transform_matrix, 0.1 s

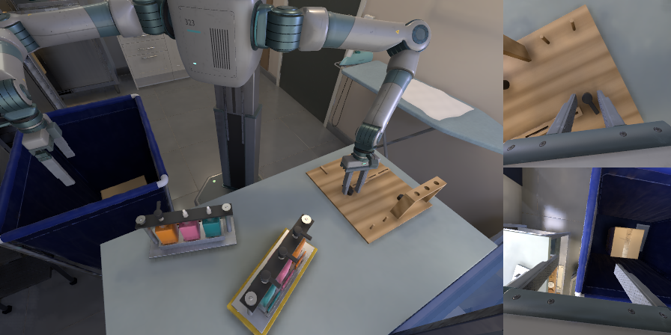R 565 -340 230, 0 0 -100, -70 -71 0, 128. L 197 614 31, 19 10 -98, 45 -89 0, 46. Base. Camera 865 381 789, -64 -20 -74, -30 95 1
right matrix: 0.710 -0.704 -0.002 0.565 -0.704 -0.710 -0.002 -0.340 0.000 0.003 -1.000 0.230; gripper: 0.128
left matrix: 0.875 0.448 0.186 0.197 0.437 -0.894 0.096 0.614 0.209 -0.003 -0.978 0.031; gripper: 0.046
base: 0.000 0.000 0.000

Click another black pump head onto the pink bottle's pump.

right matrix: 0.710 -0.704 -0.002 0.565 -0.704 -0.710 -0.002 -0.339 0.000 0.003 -1.000 0.230
left matrix: 0.875 0.447 0.186 0.197 0.437 -0.895 0.095 0.615 0.209 -0.002 -0.978 0.026
